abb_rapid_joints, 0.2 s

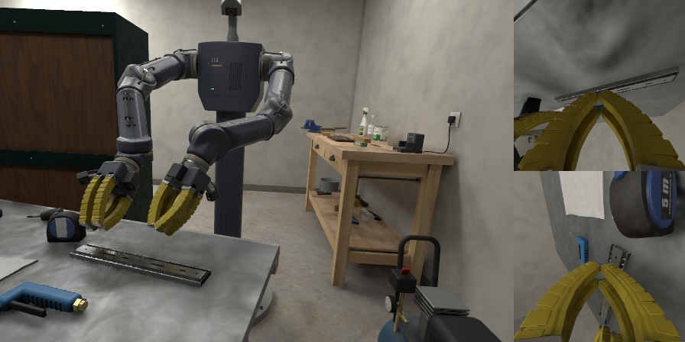R joints 76 1 -131 39 -153 28 -170, 910 -70 61, 81 6 -58, -59 10 -80, 0. L joints 59 6 -56 39 62 -51 14, 877 62 54, 56 -28 -78, 44 90 -1, 0. Camera 1414 346 321, -97 -14 -21, -15 99 5
T_ROB_R: MoveAbsJ [76.5,1.3,-130.7,39.2,-152.9,28.5,-169.9], vmax, fine, tool0;
T_ROB_R: g_MoveTo 0.0;
T_ROB_L: MoveAbsJ [59.2,5.9,-56.3,39.1,62.2,-51.4,13.9], vmax, fine, tool0;
T_ROB_L: g_MoveTo 0.0;

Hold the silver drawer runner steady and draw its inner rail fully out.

T_ROB_R: MoveAbsJ [75.0,1.6,-129.8,38.2,-158.8,26.7,-166.6], vmax, fine, tool0;
T_ROB_L: MoveAbsJ [58.6,6.1,-56.3,39.0,61.8,-49.1,12.2], vmax, fine, tool0;
T_ROB_L: g_MoveTo 0.1;
